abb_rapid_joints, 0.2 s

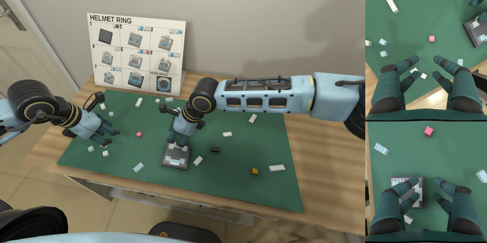R joints 95 13 -110 95 98 -49 79, 419 93 863, -1 38 -93, 100 -1 -1, 27, tips 19 -22 131, 19 21 131, -19 22 131, -19 -22 131. L joints -42 71 38 141 -105 75 -84, 367 296 909, 32 -20 -93, -53 -85 0, 27, tips 19 22 131, 19 -21 131, -19 -21 131, -19 21 131. Torso joints 662. Base. Head 10 53. Camera 126 15 1354, 59 10 -80, 17 -98 0
T_ROB_R: MoveAbsJ [94.9,12.8,-109.6,94.7,98.4,-49.4,78.7], vmax, fine, tool0;
T_ROB_R: g_MoveTo 27.1;
T_ROB_R: Set_thumb [18.6,-22.0,131.4];
T_ROB_R: Set_index [18.6,21.3,131.4];
T_ROB_R: Set_middle [-18.6,21.9,130.8];
T_ROB_R: Set_ring [-18.6,-22.0,131.1];
T_ROB_L: MoveAbsJ [-42.1,71.0,38.2,140.7,-105.2,75.4,-84.2], vmax, fine, tool0;
T_ROB_L: g_MoveTo 27.0;
T_ROB_L: Set_thumb [18.6,21.8,130.9];
T_ROB_L: Set_index [18.6,-21.4,131.3];
T_ROB_L: Set_middle [-18.6,-21.4,131.3];
T_ROB_L: Set_ring [-18.6,21.4,131.2];
Set_torso [662.3];
Set_base [0.0,0.0,0.0];
Set_head [10.0,53.4];

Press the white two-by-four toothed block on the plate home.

T_ROB_R: MoveAbsJ [94.1,12.6,-110.1,93.9,97.5,-48.7,78.0], vmax, fine, tool0;
T_ROB_R: g_MoveTo 26.8;
T_ROB_R: Set_thumb [18.6,-22.0,131.3];
T_ROB_R: Set_index [18.6,21.4,131.4];
T_ROB_R: Set_middle [-18.6,21.8,130.9];
T_ROB_R: Set_ring [-18.6,-22.1,131.1];
T_ROB_L: g_MoveTo 27.3;
T_ROB_L: Set_thumb [18.6,21.6,131.3];
T_ROB_L: Set_index [18.6,-21.8,131.3];
T_ROB_L: Set_middle [-18.6,-21.8,131.3];
T_ROB_L: Set_ring [-18.6,21.8,131.3];
Set_base [-0.1,-0.2,0.0];
Set_head [10.1,53.4];
